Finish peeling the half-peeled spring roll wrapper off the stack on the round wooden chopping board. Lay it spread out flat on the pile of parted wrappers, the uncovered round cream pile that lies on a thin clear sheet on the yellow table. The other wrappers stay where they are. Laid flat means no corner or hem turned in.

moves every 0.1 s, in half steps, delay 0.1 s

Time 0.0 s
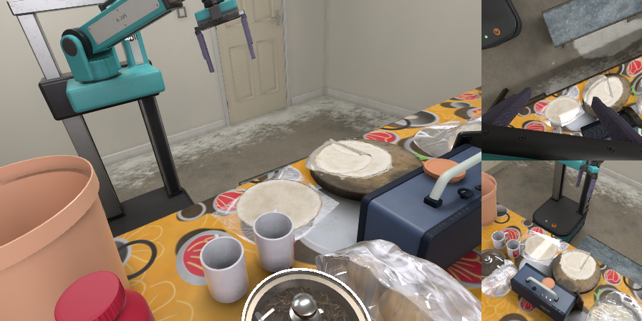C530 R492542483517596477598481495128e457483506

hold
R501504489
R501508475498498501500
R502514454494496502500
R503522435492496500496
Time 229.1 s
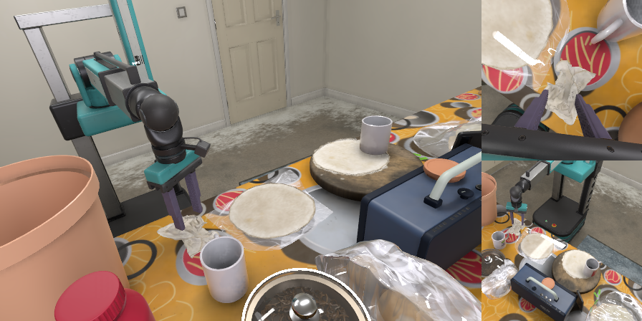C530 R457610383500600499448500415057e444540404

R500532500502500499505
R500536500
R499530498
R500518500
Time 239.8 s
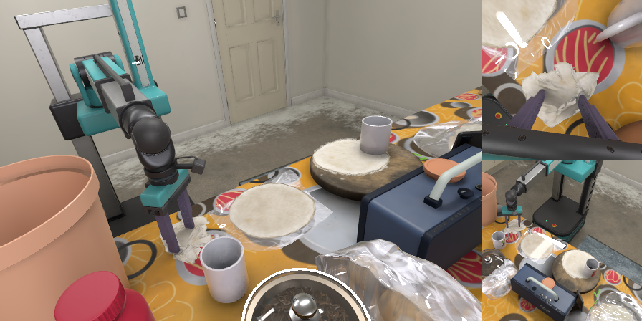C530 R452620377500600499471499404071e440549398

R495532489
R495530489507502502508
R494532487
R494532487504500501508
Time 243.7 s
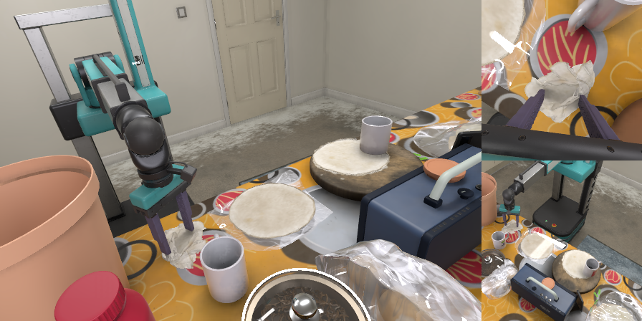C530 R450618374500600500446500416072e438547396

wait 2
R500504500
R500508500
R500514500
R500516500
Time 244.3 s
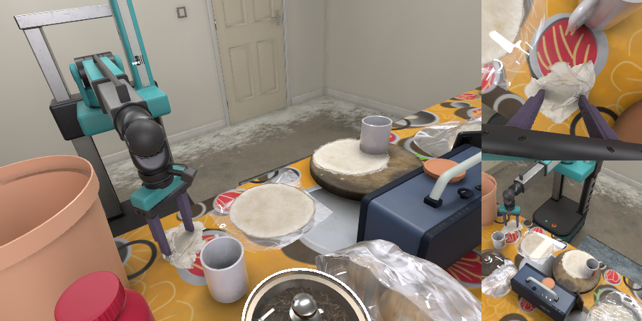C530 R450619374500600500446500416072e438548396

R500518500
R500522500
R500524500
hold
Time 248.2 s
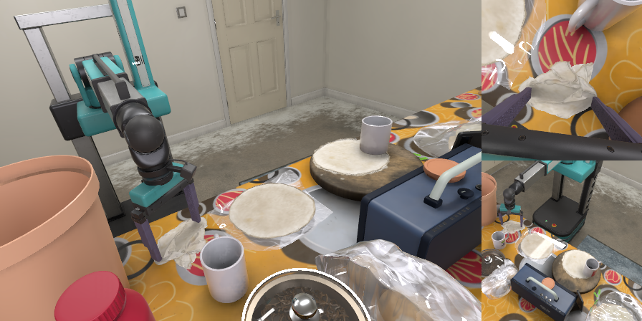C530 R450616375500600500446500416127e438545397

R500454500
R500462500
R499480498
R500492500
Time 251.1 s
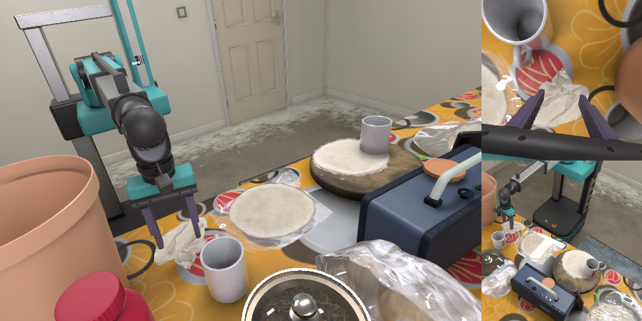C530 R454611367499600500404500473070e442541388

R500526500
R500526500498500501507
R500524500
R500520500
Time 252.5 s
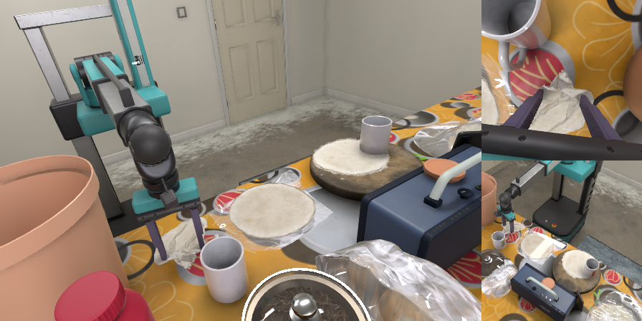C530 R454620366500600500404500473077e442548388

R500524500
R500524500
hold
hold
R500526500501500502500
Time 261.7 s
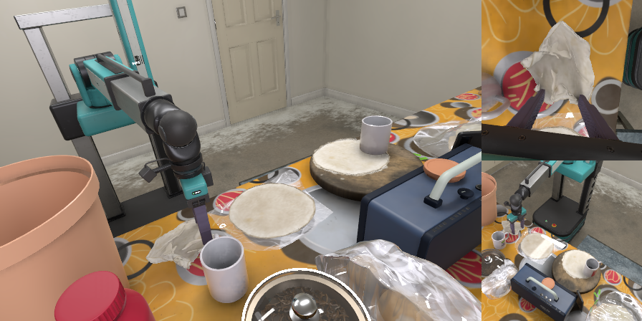C530 R465618380500600500467500594071e451547400

R500512500
R500514500
R500516500
R500522500
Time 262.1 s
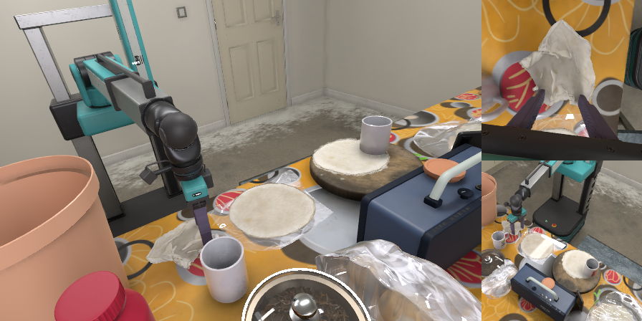C530 R465620380500600500467500594071e451548400

R500524500
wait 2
R500526500
R500528500
R499530502502500499507
R497532505
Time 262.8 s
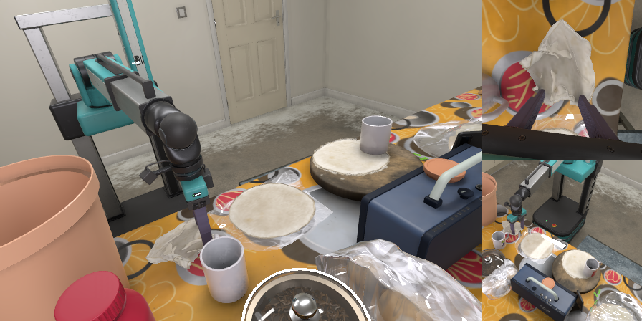C530 R465620380500600500467500594071e452549400

R496532507501498502513
R494532508
R494532510502498501520
R494532508
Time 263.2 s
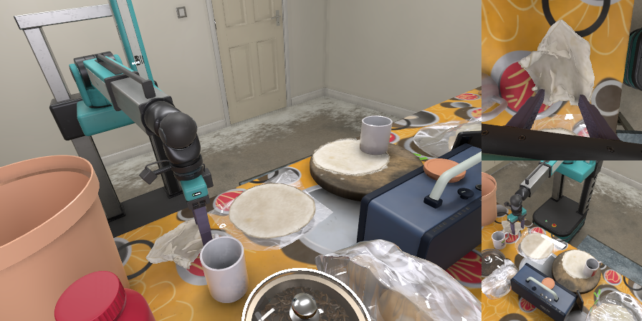C530 R465620381500600500466500594082e451549401

R494532510502498499508
R494532510
R494534510502500501507
R494532510501500502500
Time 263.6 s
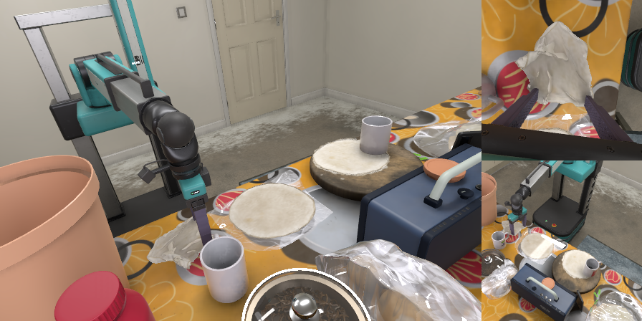C530 R464620382501600500465500594098e450549402

R494532510501498502508
R493534512
R494534510502500499507
R493532512
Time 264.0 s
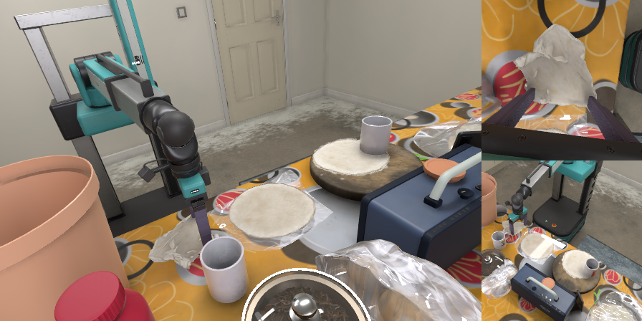C530 R463620383500600500464500593111e450549403

hold
R496534509501500502500
hold
hold
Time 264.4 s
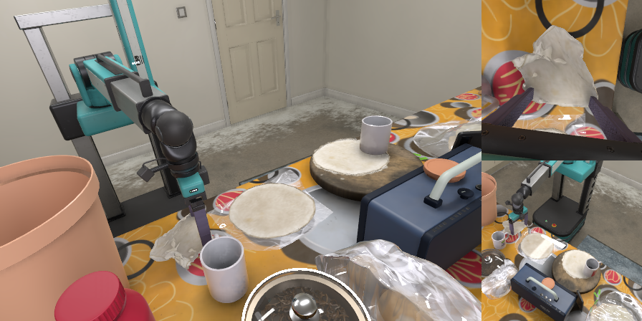C530 R463620383500600500464500593117e449549404

hold
R499502502
R495498504
R490478503
R485454498
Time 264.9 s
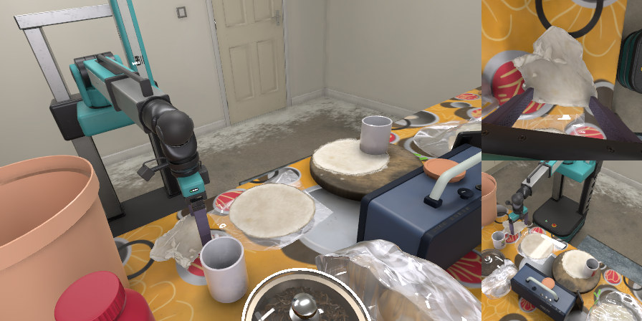C530 R463620384500600500464499593118e449548404

R480442489
R475448484
R470458483
R473470485
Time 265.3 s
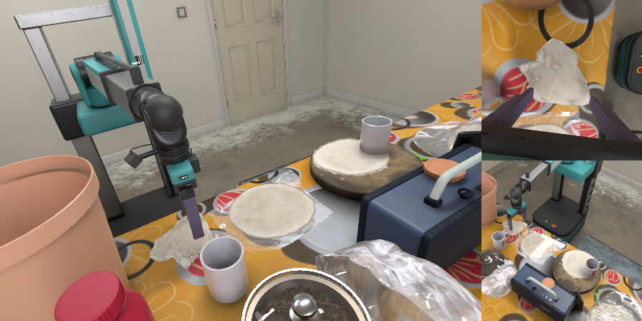C530 R459609382500600500464500593118e445539403

R483484490
hold
hold
hold
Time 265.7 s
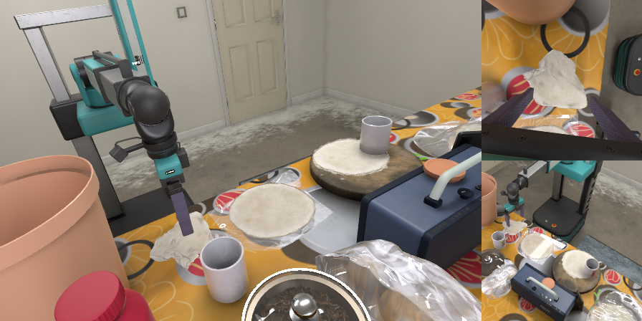C530 R455605380500600500464499593118e442536401

hold
R500510492500514500478
R498520486500528500462
R497526482499534498500
R498528486499532498500
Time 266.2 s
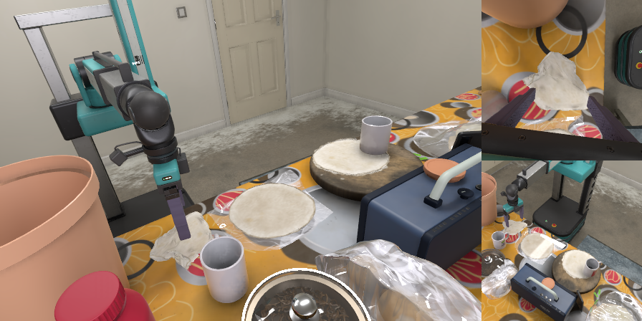C530 R454608378500600501476499597099e442537400

R498528492500520500500
R499530496500508500504
R500528500
R500528500500500500506
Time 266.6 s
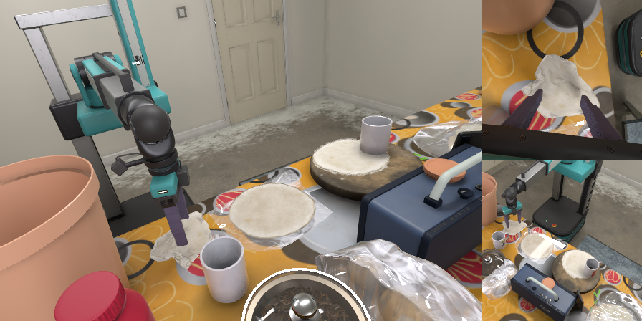C530 R454613377500600501488500599080e441543398

R500526500
R500522500
hold
hold
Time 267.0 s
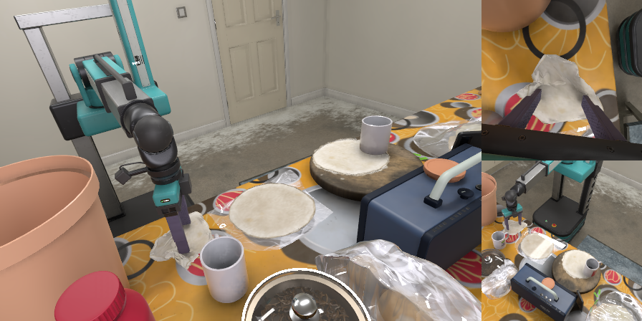C530 R454618377500600501488499599086e441547398

R502500499
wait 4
R500502500
R500506500
R500510500
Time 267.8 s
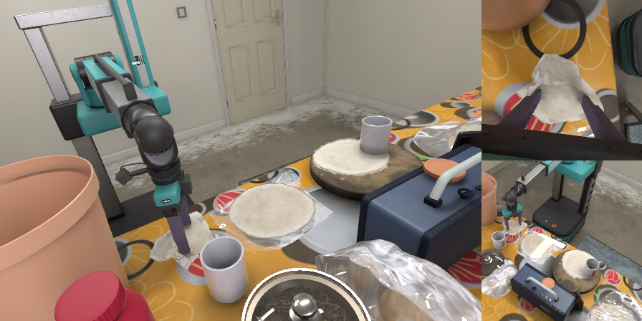C530 R454619377500600501488500599086e441548398

R500512500
R498514501500496500500
R498514501500488500500
R498514499500480500500
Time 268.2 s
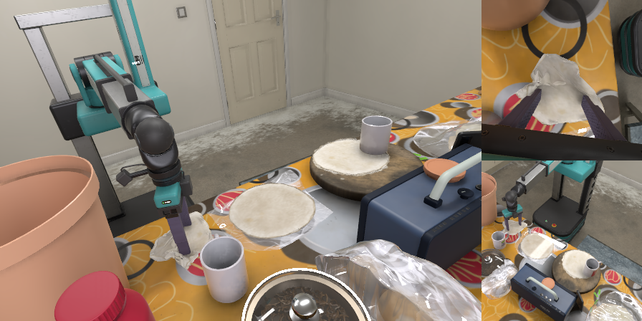C530 R454620377500600500487500599085e441548398

R498512499500476500500
R498512499500472500500
R496512499500470500500
R496512499500468500500
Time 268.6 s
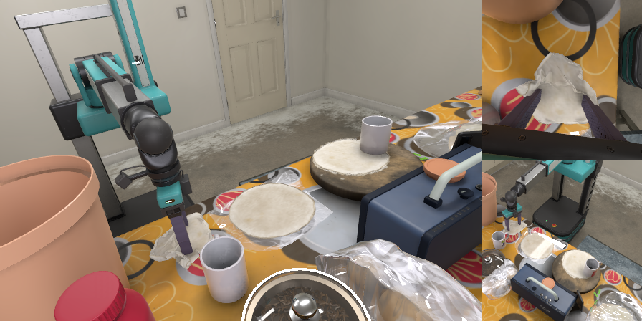C530 R454620377501600500472500596086e441548398

R496512499500466500500
R495512497500462500500
R495512497500462500500
R495512497500460500500
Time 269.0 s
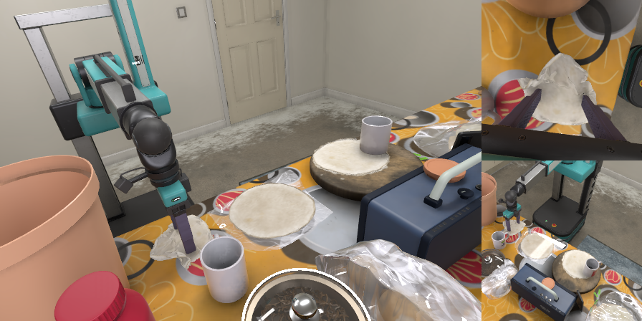C530 R453620377501600500451500587085e440548398

R496512499500460500500
R494512500500458500500
R493512498500458500500
R493512498500458500500
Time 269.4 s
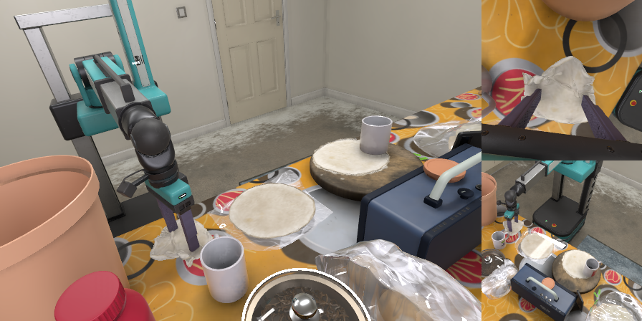C530 R452620377501600501430500571085e439548398

R495512497500458500500
R495512497500458500500
R495512497500460500500
R494510500500460500500
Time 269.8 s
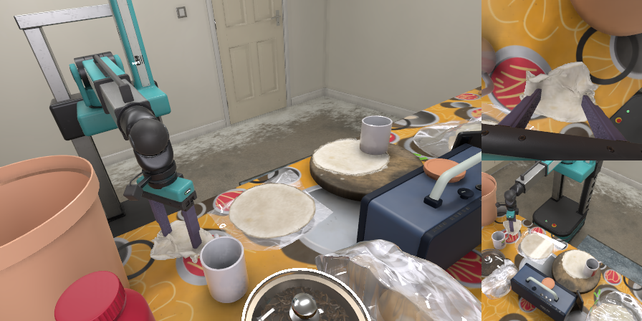C530 R452620376500600501413500548085e439548397

R494512500500462500500
R494512500500464500500
R495510497500466500500
R495512497500466500500
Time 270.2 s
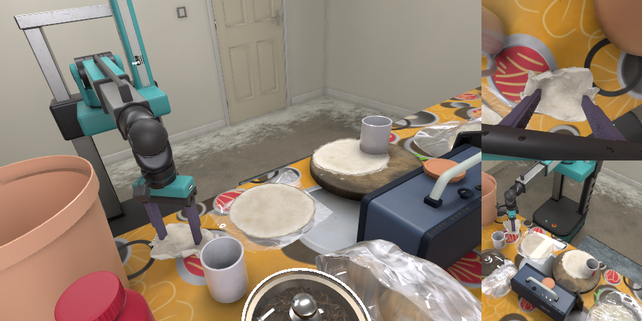C530 R451620376500600500403500525085e438548398

R495512497500470500500
R496510499500472500500
R496510499500476500500
R498512499500482500500
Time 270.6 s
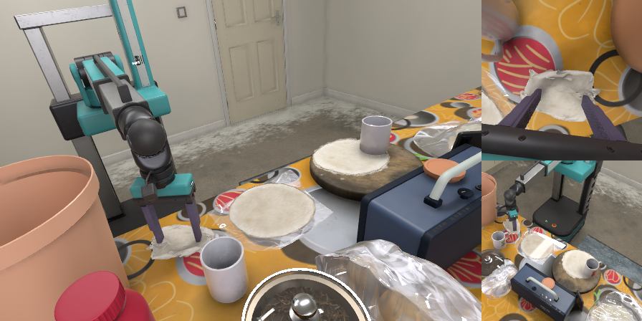C530 R450620376500600500400500507085e438548398

R498512499
hold
hold
R499488498
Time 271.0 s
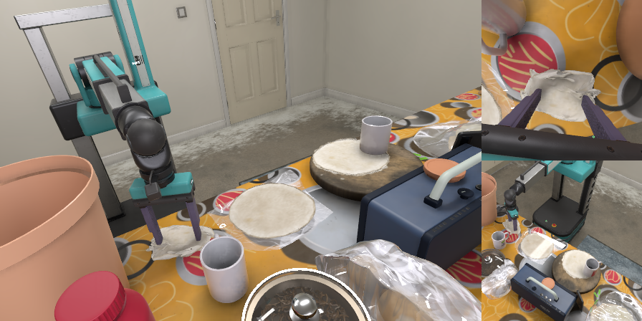C530 R450620376500600500400500498085e438548398

R498474499502496499513
R498454499
R498442501500500500538
R500442500
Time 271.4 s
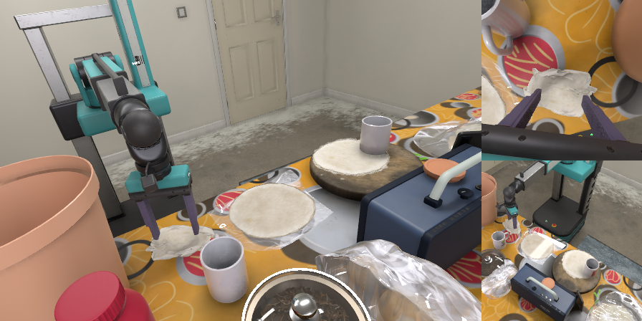C530 R450613376500600501400500496096e437544397

R500452500500500500500
R500472500
hold
hold
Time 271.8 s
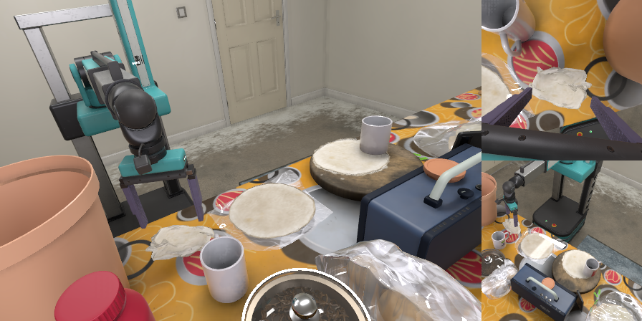C530 R450605376500600500400500497124e437535397

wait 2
R499500498500502500500
R497502497498504501500
R495502497498508501500
R495502497498510501496
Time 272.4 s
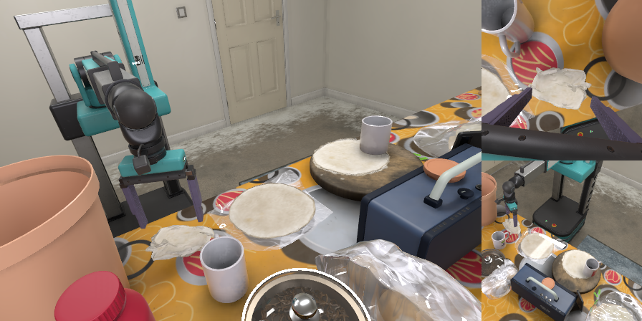C530 R449605376500600500400500499124e437535397

R495502497499510502500
R495502497499512502492
R493502498499514502500
R493502496496516501492
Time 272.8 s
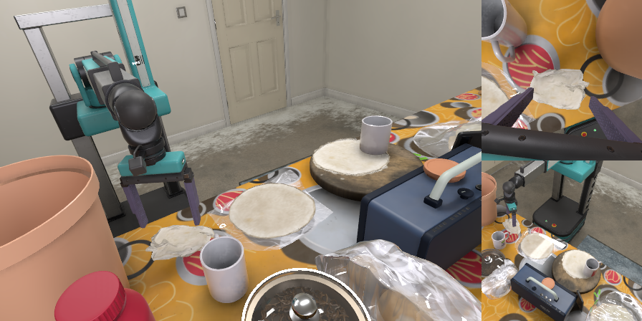C530 R448605375499600499400499507116e437536398

R493504496496520501500
R493504496497522503491
R491504496495526504500
R491502496495528504490
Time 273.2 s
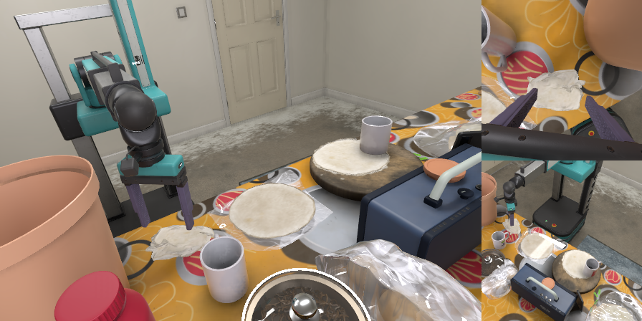C530 R447606374497600497402498522101e436537398

R490502494495530504500
R490504494495532504488
R490504494493536504500
R488504495493538506489
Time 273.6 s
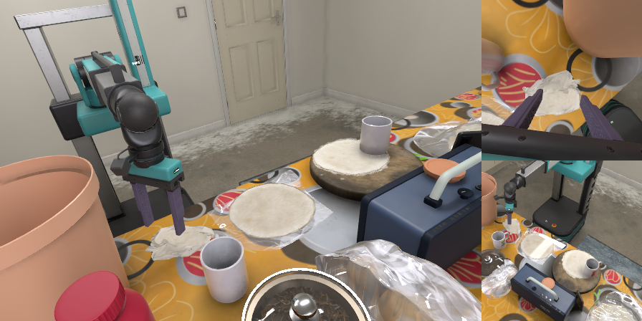C530 R445607374494600494409497541079e437537399

R488504495493538506500
R488504495493538504491
R488504495493538504500
R488504495493536504494
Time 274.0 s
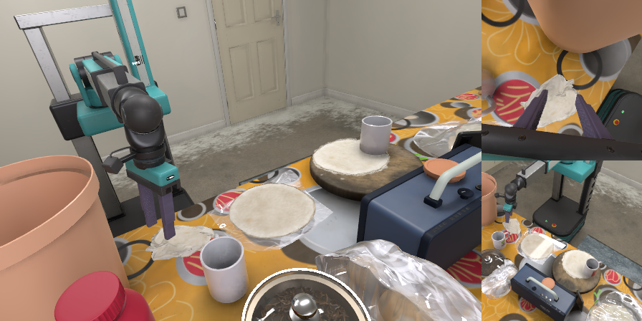C530 R442608372488599491426496567059e438538400

R489504497495534504500
R489504497495530504496
R491504496495526504500
R493504496495524504500
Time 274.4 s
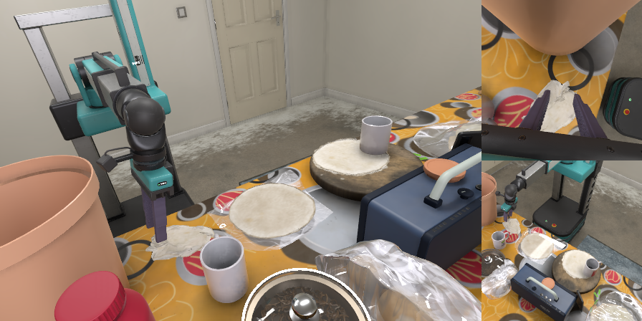C530 R440608372483598491444498583049e439540399

R493504496497522503500
R493504498497518503500
R493504498499516502500
R494504500499514502500
